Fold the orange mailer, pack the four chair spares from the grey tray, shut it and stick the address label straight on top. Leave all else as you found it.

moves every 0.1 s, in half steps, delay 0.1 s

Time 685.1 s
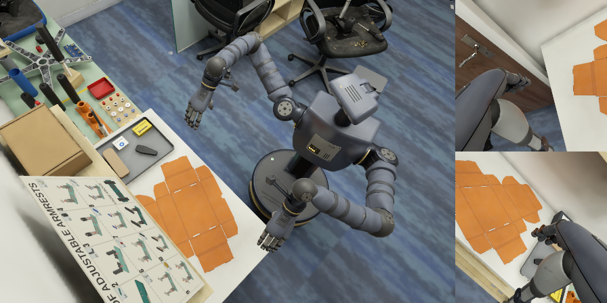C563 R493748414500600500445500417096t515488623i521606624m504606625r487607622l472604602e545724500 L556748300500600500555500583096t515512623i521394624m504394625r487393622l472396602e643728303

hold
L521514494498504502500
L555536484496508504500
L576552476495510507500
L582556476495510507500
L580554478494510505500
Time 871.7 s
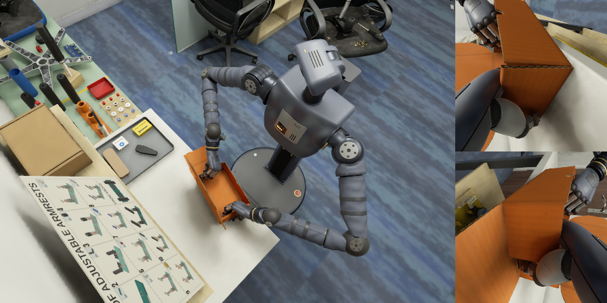C563 R498816376446570453566501425000t516540624i522552626m504550625r488548622l473547608e499774493 L527817327443576469552503414005t513463623i520444625m504442625r488441621l472439609e635756291

L500492500t501497499i500501499m500501500
L500490500t499501500i500500499m500499500r500499500l500499500
Lt499502500i500499500m500498500r500498500l500498500
R500502500 Lt499503500i500497500m500497500r500496500l500496500
Lt499504500i500496500m500496500r500495500l500495500
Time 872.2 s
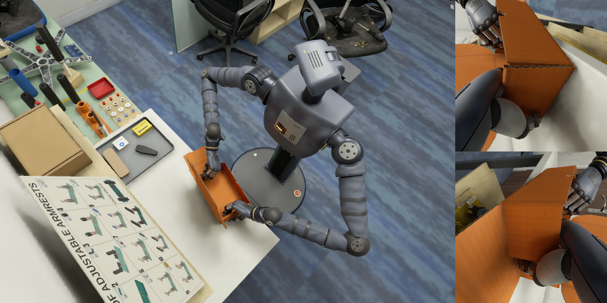C563 R497816375446570453566501425000t516540624i522552626m504550625r488548622l473547608e499774493 L527815327442574468551503414010t514466624i520441624m504440625r488439621l472437609e636757292

Lt500507500i500493500m500493500r500493500l500494500
Lt501505500i500493501m500494500
Lt502504501i501495501
Rt500528487i497477488m500493496l501500500
Rt500510497i499492497m500498499r500499500 Ll500499501
Rt500499500i500501500m500501500r500501500l500501500
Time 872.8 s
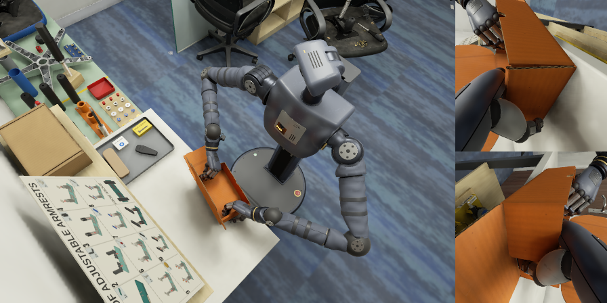C563 R497816375446570453566501425000t516539624i521552626m504550625r488548622l473548608e499774493 L527815327441574468551503414025t515473624i521433625m504433625r488433621l472431609e636757292

Rt500498500i500502500m500502500r500502500l499502500
Rt500497500i500503500m500503500r500504500l499503500
Rt500497500i500504500m500504500r500505500l499504500
Rt499489500i500512499m501513500r500515500l499518501
Rt499491500i500510499r500514500l500516501
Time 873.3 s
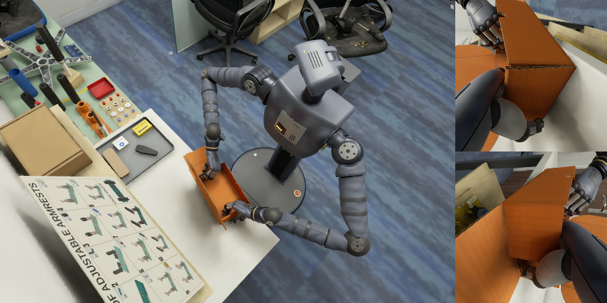C563 R497816375446570453566501425006t516535624i522557626m504555625r488553622l472552608e499774493 L527815327441574468551503414025t515474625i521433625m504433625r488433621l472430610e636757292

Rt499495500r500509499
Rm500503500r500504499l501504500
R500496500t500499500i499503500m499503500r500503500l500504500 L500492502t500504500i500496500m500496500r500496500l500496500
R504480504 L500456504504502496500t500507500i500493500m500493500r500493500l500494500
R507460505t500497500i500504500m500504500r500504500l500504500 L501418506505502491500t500503500i500496500m500496500r500497500l500497500e490440479
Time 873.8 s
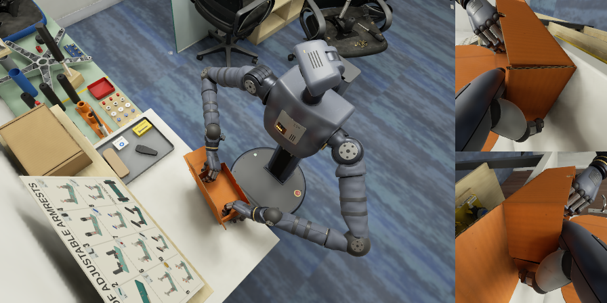C563 R497816375446570453566501425024t515527624i521567625m504566625r488567622l472569609e498774493 L527814327442575468551503414029t515476625i521431625m504431625r488430621l472428610e636755291

R509446507t500496500m500504500r500504500l500504500 L494414521505502489500t500509500i500491500m500491500r500491500l500491499e476448482
R507438507t500496500i500504500m500504500r500504500l500504500 L486432540507502489500t500503500i500497500m500497500r500497500l500497500e463470490
R507426507t500492500i500507500m500508500r500508500l500508500 L474464559509502487500t500508500i500492500m500492500r500492500l500492500e440496498
R507422511498500498500t500496500i500504500m500504500r500504500l500504500 L467496568509500485500t500503500i500498500m500498500r500498500l500498500e424514506
R501452530489502489500t500492500i500507500m500507500r500507500l500507500 L470532559507500487500t500506500i500495500m500495500r500494500l500495500e431528513
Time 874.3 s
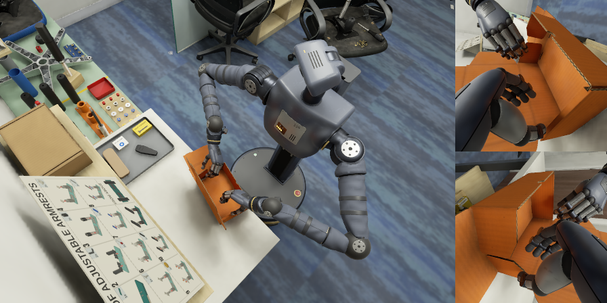C563 R500798377446570453566501425039t515520624i521574625m504574625r488575622l472577610e494766495 L523797338449582474550504413048t515485625i521421625m504421625r488421622l472418610e623749289

R493486549478506482500t500497500i500503500m500502500r500502500l500502500 L476554545505500489500t500502500i500498500m500498500r500498500l500498500e449536515
R495500547478504484500t500492500i500507500m500507500r500507500l501506500e510400561 L488552525503500494500t500503500i500497500m500497500r500497500l500497500e473532513
R499502532485502489500l500505500e506426536 L497540508i500498500m500498500r500498500e493522509
R498502524487502491500 L500536500
R500502524487500491500 L500536498
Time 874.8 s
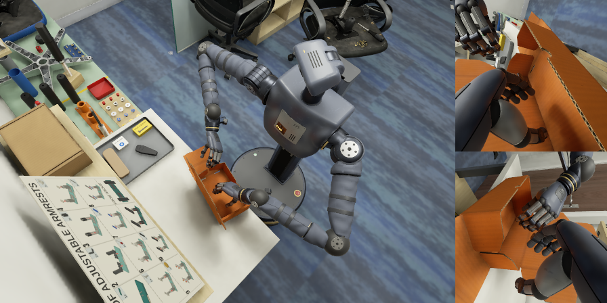C563 R499794387453568444563481424056t515511624i521582625m504582625r488583622l472585610e496744509 L519809346455586477550503414056t515489625i521417625m504417625r488417622l472414609e616756292

R499502528487500489500t500496500i500504500m500504500r500504500l500504500 L500534502
R497504532487502487500t500497500l501503500 L500530502500500500500
R496504537485504487500 L502528500
R494502539483506488500t500499500l500501500e556502537 L500526498
R497508547478506484500t500496500i500503500m500503500r500503500l500503499e577520543 L500518500
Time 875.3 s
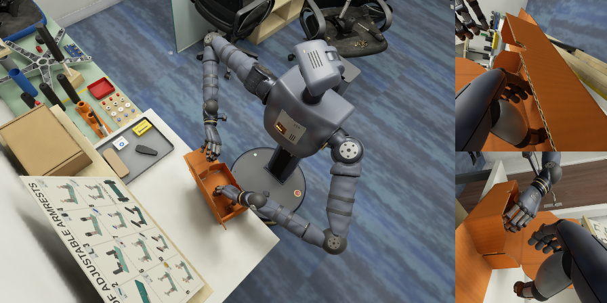C563 R499795395460564435558463428063t515508624i521586625m504586625r488587622l473589609e507741518 L519818346455587478550504414057t515489625i521417625m504417625r488416622l472414610e617761294

R501518554476504480500t500498500i500502500m500501500r500502500l500501500e595536543 Lt501500500
R508538556474504479500t500495500i500505500m500505500r500505500l500504499
R519558548472504477500t500498500i500502500m500502500r500502500l500502499 Li501498501
R528570543472504477500t500494500i500505500m500506500r500505500l500505498 Lt503500500
R532578543472504477500t500498500i500502500m500502500r500502500l500503499 Li502497501
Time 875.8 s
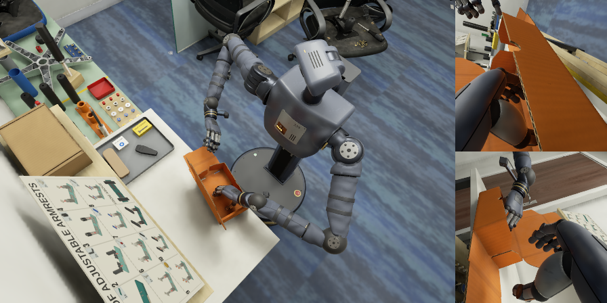C563 R502804409468553422545436438072t515503624i521590625m504590625r488591622l473591609e530754524 L519818347454586478550504413057t513490624i520418625m504417625r488416622l472414610e617761294

R532580543472504477500t500494500i500506500m500506500r500506500l499507497
R532582541472504477500t500498500i500502500m500502500r500502500l500503499 Li502496500
R536592543473504475500t511483500i500506500m500506500r500506500l500505498 Lt504500500i502496500
R532582541472504477500 L500512498i502496500
R521552526482502484500t501495500 Lt504499500
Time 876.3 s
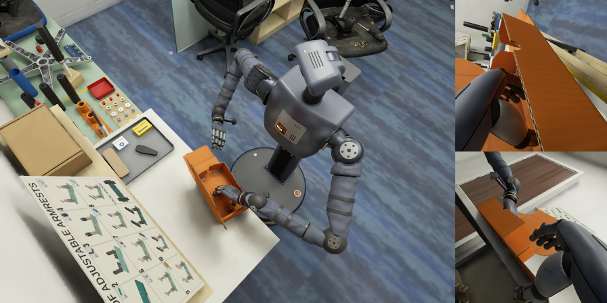C563 R512826421475536410527413458087t515496624i521598625m504598626r488598622l473598606e543773517 L519818346454586478550504413058t514490624i520418625m504417625r488416622l472414610e617761294

R507518507t500500501 Li503496500
Rt500501500
R498500500
hold
hold
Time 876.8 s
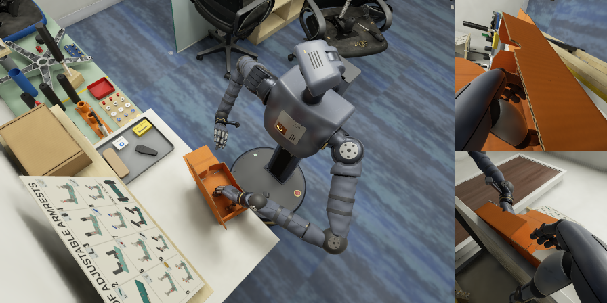C563 R514830423476532409522410462090t515494624i521600625m504599625r488600622l473598605e544775516 L519818346454586478550504414058t515490624i521417625m504417625r488416622l472414610e617761294

hold
R496500498
hold
Li502496501
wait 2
R494522499496500496500
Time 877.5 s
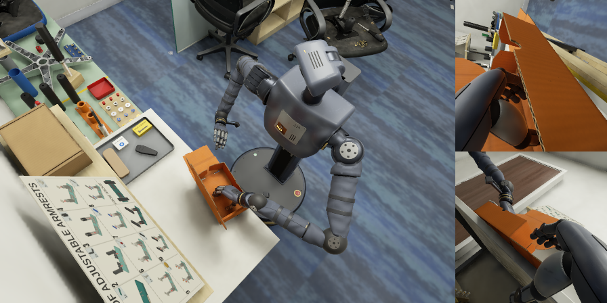C563 R514830423476533409522410462091t515494624i521600625m504599625r488600622l473598605e544775516 L519818346454586478550505413057t515490624i521417626m504417625r488416622l472414610e617761294

R489544495489500495500 Lt503499501
R487546491489498493500
R485540487491498493500t500502500i500499500r500498500l499500500
R476528484494500497500t500507501i499496501m500499500 Lt503500500
R468514479498500498500t500504500i500496500m500497500l500498501
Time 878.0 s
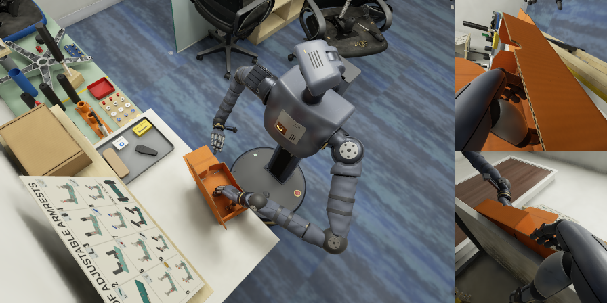C563 R510840420478525406518406471087t515496624i521598625m504599625r488598622l472597606e542787505 L519818346454586478550504414057t515489625i521417626m504417625r488416622l472414610e617761294

R464500478t500504501m500499500r500497500 Li501495499
R466488479t500508501i500496500m500498500r500495500l500498501
R472470483500500500500t499500500i499500500m501500500
R480454486498500498500t500503500i500498501m500499500r500496500l500497501
R487438489t500508500i500495501m500497500r500497500
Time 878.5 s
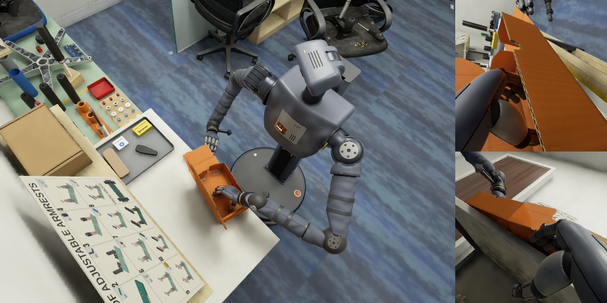C563 R502834415479525406517406471079t515502625i521594626m504597625r488593622l472594607e538786505 L519818346455586477550504414058t515489624i521416625m504417625r488416622l472414610e617761294

R487426487496500498500 Li502496501
R486418481494500497500t500513500i500493500m500497500r500498500l500499501
R485416473493500495500t500508500i500495500m500497500r500497500l500497501
R488418461494500497500t500510498i500493499m500496499r500495500l500495501
R489424447i500493499m500495499l500496501 Lt504500500i502496500
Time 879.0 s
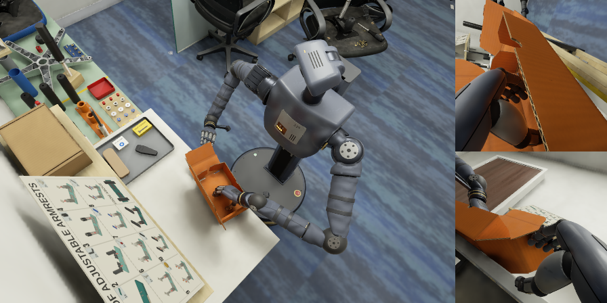C563 R499812409479521405515404475054t516518625i521583626m504589625r488588622l473587610e535778512 L519818346454586478550504413058t515490624i521417625m504417625r488416622l472414610e617761294

R489436431t499491499i500502499m500496500l500498500
R488448423502498500500l500498500
R490462425508494501500i500508500l499504499
R493474432514490503500m500499500l499505498
R494484440520484504500
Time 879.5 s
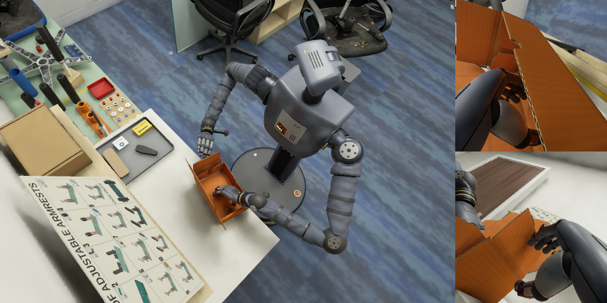C563 R497799389483526405517406471061t514509624i521586625m504585625r488586622l473584611e527780508 L519818346454586478550504413058t515490624i521416625m504417625r488416622l472414610e617761294

R495490448525480506500l500500499
R497496454529482507500i501501500l499504499
R500502458531484509500t501497500i501503500m500503500r500502500l499507498
R506510463531486509500 Li501497501
R509514469529490509500
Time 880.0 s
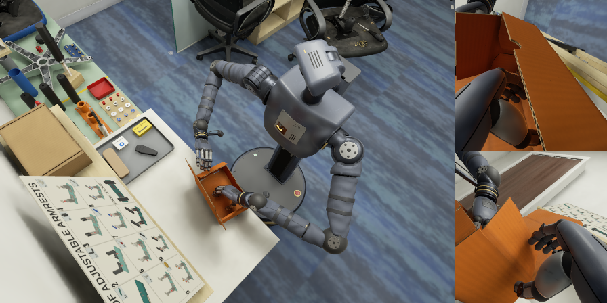C563 R497799377496550414529418451066t515507624i521588625m504587625r488587622l473586610e506771503 L519818346454586478550504413058t515490624i521417625m504417625r488416622l472414610e617761294

R506510481519496506500 Lt504500501
hold
Ri500499500
hold
Ri500498500 Lt501497500i501499500m500501500
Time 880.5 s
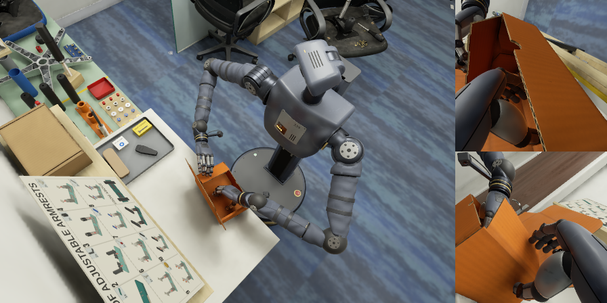C563 R498801375496557418532423445068t515506624i521590625m504587625r488588622l473586610e502768502 L519818346454586478550504413058t515490625i521417626m504417625r488416622l472414610e617761294

R500502498504498502500t500501500i500497500m500499500l499503499 Lt501491499i500503499m500502500
R501510494515496507500i500496500 Lt501485498i500506499m500504499
R503518490527496513500t500503500i501495500m500498500r500498500l499501499 Li500507499
R503520490534498515500t500506500i501496500m500499500 Lt502495499i501505500m500501500
R501518492532498515500t500512500i500493501m500497500r500495500l499499499 Lt501504501i501502501m500498501
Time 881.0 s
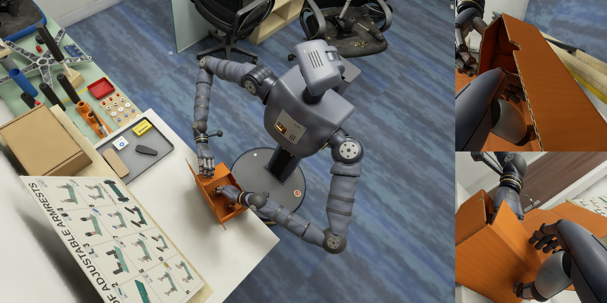C563 R499804374493570429539436434063t515509624i521589625m504586625r488586622l473584610e493761498 L519818347454586478550504413043t514478623i520418625m504420624r488416622l472414610e617761294

R500514496525498514500t500516499i500490500m500496499l499500499 Lt501507501
R500512498519500512500t500513499m500495500r500495500l499499498 Lt501507501i501500500m500498500
R502512498517500510500t500505500r500496500l499499498 Lt501507501
R502510498517500508500i500494500m500497500r500494500l500496498 Li501499500
R502512496517500510500t501502500i500494500m500497500r500494500l500496499 Lt501506500m500499500
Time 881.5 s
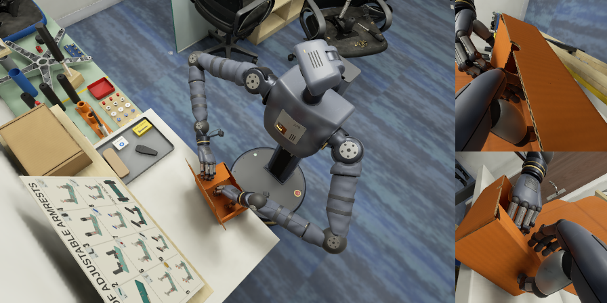C563 R499807374484581443546455423046t515520624i521582625m504580625r488579622l473580609e482748491 L519818347454586478550504413049t513482624i520419625m504418625r488416622l472414610e617761294

R500514496517500512500t501503500i500494500m500497500
R500514498518500514500t501504500m500497500r500497500l500498500 Lt502505500
R500518500520502518500t501504500i500496500l500498500
R500524500524502522500t501504500i500495500m500498500r500498500l500497500
R500528500527502525500t501504499i500495500m500497500r500497500l500497500
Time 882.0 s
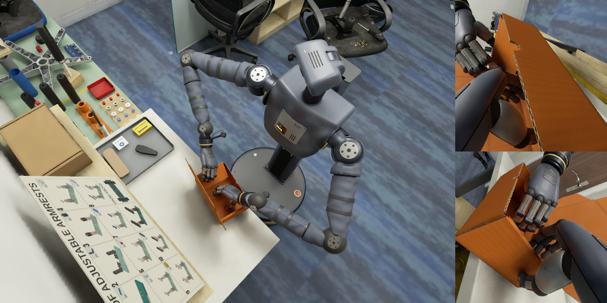C563 R499811374470586458550477417038t515524624i520578625m504576625r488574622l473575609e474739480 L519818347454586478550504413053t513486624i520418625m504417625r488416622l472414610e617761294

R500530500525502530500t500503499i500495500l500497500
R500524500520502522500t500503500i500495500m500497500r500497500
R498512500509500511500t500502500i500495500l500498500
R498504500t500504500i500495500m500497500r500498500l500498500
R498502500500500500500t500505499i500494499m500497500r500498500l500497500
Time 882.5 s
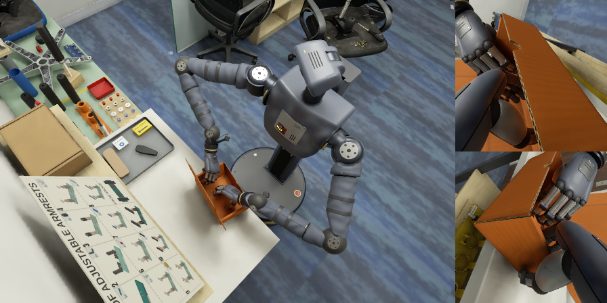C563 R498815375456584470551496414029t516529623i520573625m504572625r488570622l472572609e471738472 L519818347454586478550504413053t513486624i520418625m504417625r488416622l472414610e617761294

Rt500506499i500493499m500496500r500497500
Rt500507498i500493498m500496499r500497500l500497500
R500500498t500503500i500495500m500498500
Rt500501500i501497500r500498500l500498500
Rt500506499i500495500m500498500
R496502502498500504500t501513496i500492498m500497499
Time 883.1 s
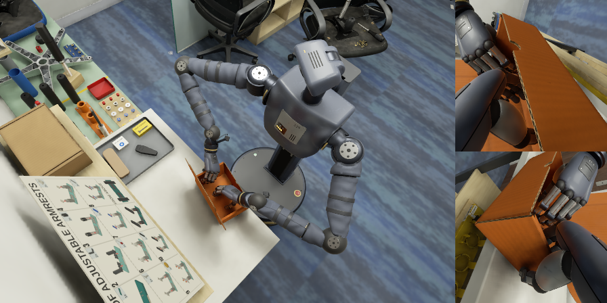C563 R498815375456584470551496414024t516530624i521570625m504569625r488566622l472568609e471738472 L519818347454586478550504413053t513486624i520418625m504417625r488416622l472414610e617761294

R496502504497500506500t501514496m500497499
R497500506t501515495i500489497m500494498r500498500l500498500
R496496504498500502500t501515495i500488497
R496494504i500487497m500493498r500496499
R496494504498502502500t501516495i499486497r500495498
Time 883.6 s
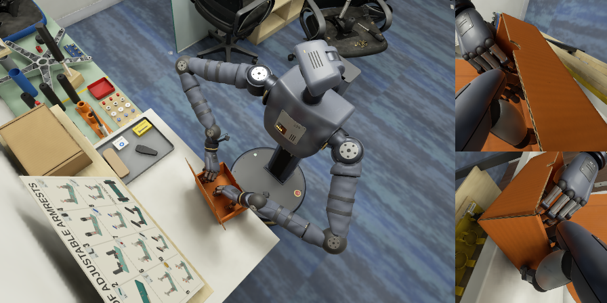C563 R498815376453582468552496414020t516534623i521570625m504568625r488565622l472566609e472739474 L519818347454586478550505413054t513486624i520417625m504417625r488416622l472414610e617761294

R496492502t501517494m500493498
R496490502498500502500t501519493i499485496m500493498l500499500
R498490502t501520492i499484496m500492498r500497499
R498492502498500502500t501521492l500499500
Rt501523491i500483495m500492497l500499500
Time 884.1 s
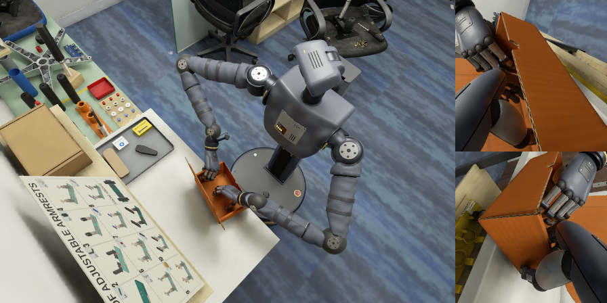C563 R497814377452581467552496414019t517534623i521569626m504567625r487564622l472565609e472739475 L519818347454586479550505413056t513487624i519415625m504417625r488416622l472414610e617761294

Rt501524490i500483495m500491497r500496499l500498500
R498494500t501524490i499484495m500491497
Rt501525489i499484495r501496499l500498500
Rt501525488m500492497r501496499
Rt501525488i500487496m500492498r501496499l500498500
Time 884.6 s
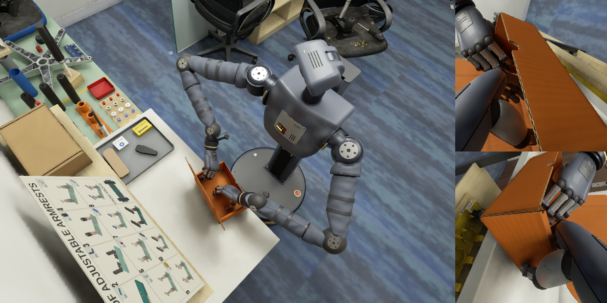C563 R496814377451581467551496414006t517539622i521560624m504561624r488561621l472562609e473738476 L519818347454586479550505413056t514488624i519416625m504417625r488416622l472414610e617761294

Rt501525488i499489496r500496499l501498500
Rt501526487i499488496m501493498
Rt501528485i499487495m501492497r500495499l501498500
Rt502530485i500486495m501491497
R504504498498502504500t501529486
R504514496495502509500t500524489i500490497m500494498l500498499
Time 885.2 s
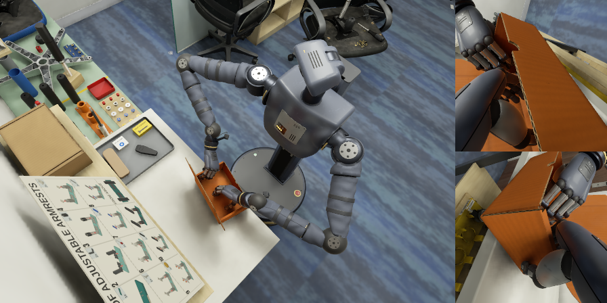C563 R497814377450580467551497414004t517540623i521558624m505559625r488560621l473561609e473739475 L519818347454586478550505413056t513488624i519416625m504417625r488416622l472414610e617761294

R504520496495500509500t499520491i499492497
R504520498497500506500t499518492i499493498m500495498
R502524498496502504500t500516493i499494498m500496498l500499500
R502528498t501515494i500495498r500497499l501500500
R500530498500500502500t504515495i500494498r500498499
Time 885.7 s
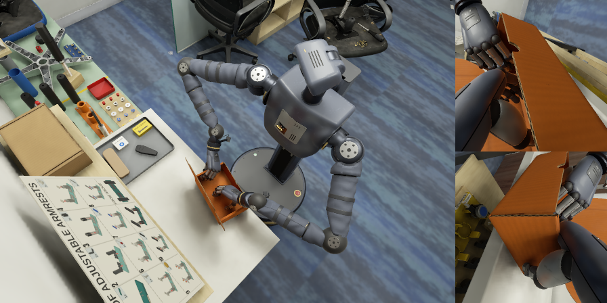C563 R497817377445575464551496414005t513538623i520557624m504558624r488559621l472560609e473744475 L519818346454586478550504414057t513489624i519417625m504417625r488416622l472414610e617761294

R500534498500500504500t504515495m500497499
R498534498m500498499r500499500
hold
Rt505516495i500497499
R496530500r500499500
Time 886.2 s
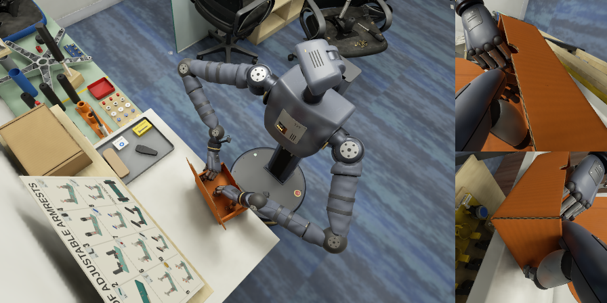C563 R498817376446576464551496414005t511536623i520556624m504557624r487558621l473560609e473744474 L519818347454586477550504414057t513489624i519417625m504417625r488416622l472414610e617761294

hold
R496524500m500499500
R496516500t506516495r500498500 L500508498
R498510500 L500506498
R498504498497498506500
R486502483497496506500r501497499 L493506487500496498500e494490497
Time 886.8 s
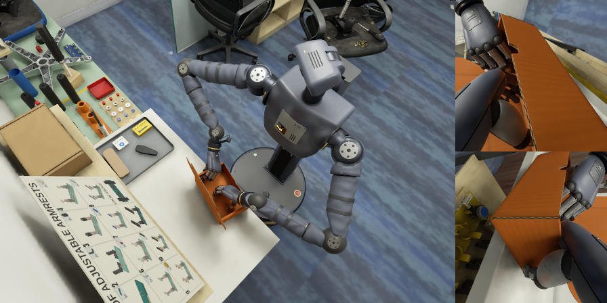C563 R498817376445576464551496414005t512537624i521557624m504558624r487558622l473560609e473744475 L519818346455586478550504414057t513489624i519417625m504417625r488416622l472414610e617761294

R472502463498492504500 L483506470500492498500e492488497
R465504449498490502500t503514495 L474506456500490498500
R463504447498490502500t502514495i500495498 L471506455500490498500
R463504449498490502500 L474506456500490500500
R463504449498490502500 L474506456500490500500
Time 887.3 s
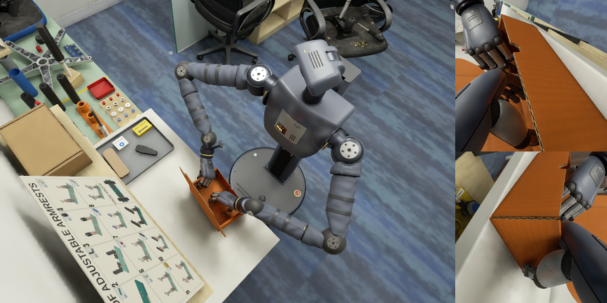C563 R489817364448575459558496419005t513537623i521557624m504558624r488558622l473560609e471742466 L513818337457586474557504418056t514489624i520418625m504417625r488416622l472414610e615759293

R463504449500490502500 L474506456500488498500e488494499
R463504449500490502500 L474506456500488498500e486492499
R463504449498490502500t502514495m500497499 L474508456498490500500e486496501
R463504449498490500500 L474508456498490500500e486496501
R463504449498490500500t501514495 L474506456500488498500
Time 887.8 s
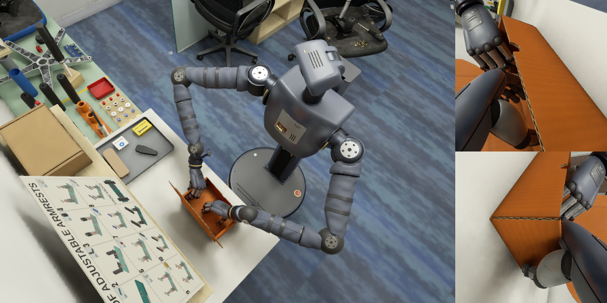C563 R480817350452575454566496425005t513537623i521557624m504558624r488558622l473560609e468738454 L507818326460586470565504424056t515489624i520418625m504417625r488416622l472414610e612757293

R465504449498490502500t501512496i499496499m500498499r500497499 L474506456500488498500
R476504466t501505499i500498500m500499500r500499500 L481506470
Rt500499500i500501500m500501500r500501500
Rt500498500i500502500m500502500r500502500l500502500
R498504500t500497500i500503500m500503500r500503500l500504500
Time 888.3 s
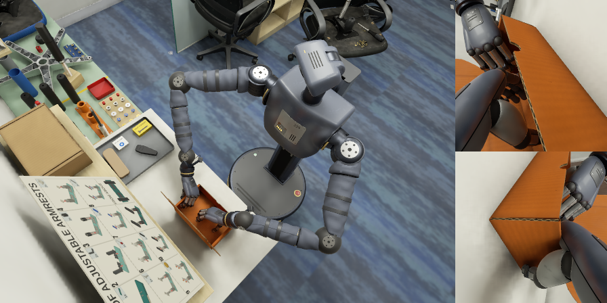C563 R475817343454574451570496429008t513535624i521558624m504559625r488559622l473560609e468736447 L503818320462587468569504428056t515489624i520418625m504417625r488416622l472414610e610757293

R498504500500500500500t500497500i500504500m500504500r500504500l500505500
Rt501492500i500508500m500507500r500509500l500508500
Rt502492500m500506500l500507500
Ri500505501m500505501r500505499 L500506498
Li501499500
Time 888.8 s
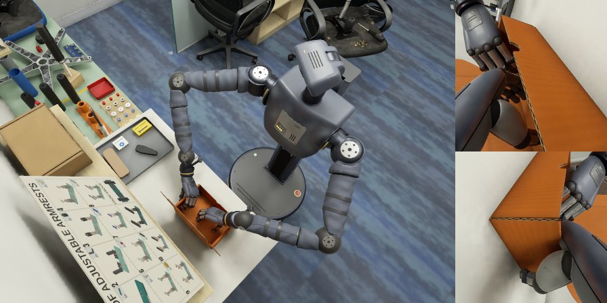C563 R475817343454575452570496429026t514526624i521567625m504567625r488569622l473570609e468736447 L503818320462587468569504428056t515489624i520418625m504417625r488416622l472414610e610757293

hold
R503494506 L504498502
R507484509 L507486505
R507484507 L505484506t500501500
hold
